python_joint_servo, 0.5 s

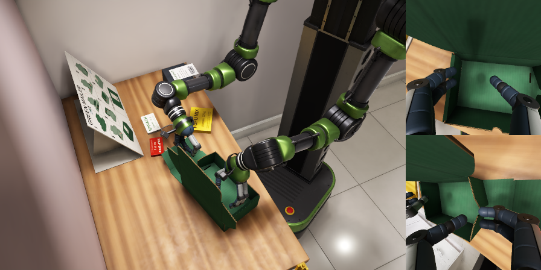R joints 15 7 95 71 -96 91, 544 -162 109, 21 48 -85, -7 -86 -50, 18, tips 0 -18 129, 12 17 131, -12 17 131. L joints -15 10 100 33 -83 91, 590 37 113, 44 0 -90, -15 -99 -8, 60, tips 0 39 146, 12 -38 147, -12 -38 147. Torso joints 658. Base. Camera 1060 364 1158, -46 -41 -79, -66 75 -1
right.servo_j([0.260, 0.118, 1.657, 1.247, -1.678, 1.589])
right.gripper.move(0.018)
right.move_thumb(0.000, -0.018, 0.129)
right.move_index(0.012, 0.017, 0.131)
right.move_middle(-0.012, 0.017, 0.131)
left.servo_j([-0.266, 0.173, 1.752, 0.582, -1.451, 1.580])
left.gripper.move(0.060)
left.move_thumb(0.000, 0.039, 0.146)
left.move_index(0.012, -0.038, 0.147)
left.move_middle(-0.012, -0.038, 0.147)
torso.move(0.658)
base.move(0.000, 0.000, 0.000)

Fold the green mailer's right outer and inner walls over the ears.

right.servo_j([0.247, 0.120, 1.690, 1.171, -1.674, 1.570])
right.gripper.move(0.059)
right.move_thumb(0.000, -0.042, 0.141)
right.move_index(0.012, 0.038, 0.141)
right.move_middle(-0.012, 0.038, 0.141)
left.servo_j([-0.284, 0.153, 1.523, 0.634, -1.253, 1.441])
left.move_thumb(0.000, 0.039, 0.145)
